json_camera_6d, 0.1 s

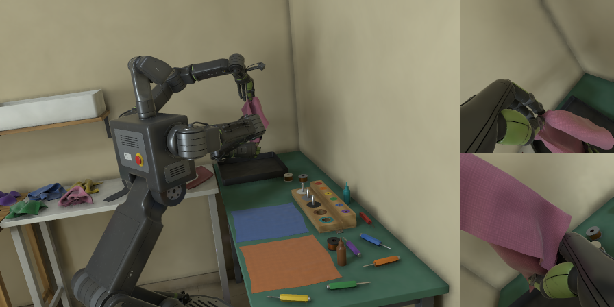R 125 -41 1858, 49 -10 86, 87 1 -50, 0, tips 15 43 124, 21 50 126, 3 45 125, -13 47 122, -28 49 109. L 93 -250 1775, 16 88 44, -21 47 -86, 0, tips 17 -50 121, 24 -59 127, 3 -53 125, -13 -49 122, -27 -50 109. Base. Camera 663, -12 -95 -29
{"right": {"position": [0.125, -0.041, 1.858], "rotation": [-0.043, -0.995, -0.095, 0.868, 0.010, -0.496], "gripper": 0.000, "thumb": [0.015, 0.043, 0.124], "index": [0.021, 0.050, 0.126], "middle": [0.003, 0.045, 0.125], "ring": [-0.013, 0.047, 0.122], "little": [-0.028, 0.049, 0.109]}, "left": {"position": [0.093, -0.250, 1.775], "rotation": [0.964, -0.047, -0.261, -0.209, 0.468, -0.858], "gripper": 0.000, "thumb": [0.017, -0.050, 0.121], "index": [0.024, -0.059, 0.127], "middle": [0.003, -0.053, 0.125], "ring": [-0.013, -0.049, 0.122], "little": [-0.027, -0.050, 0.109]}, "base": [0.000, 0.000, 0.000]}

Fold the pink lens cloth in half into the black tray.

{"right": {"position": [0.122, -0.040, 1.852], "rotation": [-0.049, -0.997, -0.066, 0.883, -0.012, -0.469], "gripper": 0.001, "thumb": [0.021, 0.082, 0.100], "index": [0.019, 0.027, 0.114], "middle": [0.006, 0.035, 0.119], "ring": [-0.012, 0.048, 0.122], "little": [-0.028, 0.049, 0.109]}, "left": {"position": [0.089, -0.250, 1.785], "rotation": [0.956, -0.030, -0.291, -0.245, 0.460, -0.854], "gripper": 0.000, "thumb": [0.020, -0.078, 0.103], "index": [0.019, -0.033, 0.115], "middle": [0.004, -0.042, 0.120], "ring": [-0.013, -0.048, 0.122], "little": [-0.027, -0.051, 0.109]}, "base": [0.000, 0.000, 0.000]}
